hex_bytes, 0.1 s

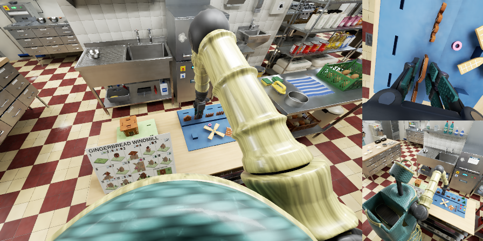R 137 758 695, 0 100 0, 23 0 -97, 26. Base. Head -5 50. Camera 1674, 0 77 64, 100 0 0

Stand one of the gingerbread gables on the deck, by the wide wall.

8008077FD800800800FFF800800800800800
